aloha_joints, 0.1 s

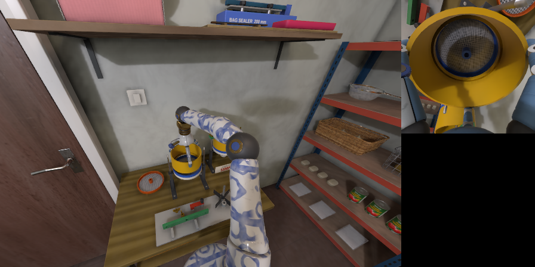R joints 30 44 59 71 -38 82 25, 607 13 1114, 5 -1 -100, 100 -2 5, 142, tips 0 -92 139, 81 46 138, -80 46 139. Torso joints 576. Base. Camera 25 123 1622, 80 -27 -53, -32 -95 0
[0.528, 0.760, 1.024, 1.233, -0.660, 1.429, 0.440, 1.00, 0.000, -0.092, 0.139, 0.081, 0.046, 0.138, -0.080, 0.046, 0.139, 0.576, 0.000, 0.000, 0.000]

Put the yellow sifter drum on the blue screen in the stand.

[0.532, 0.760, 1.022, 1.244, -0.661, 1.419, 0.442, 1.00, -0.003, -0.074, 0.146, 0.064, 0.039, 0.146, -0.054, 0.027, 0.149, 0.576, 0.000, 0.000, 0.000]
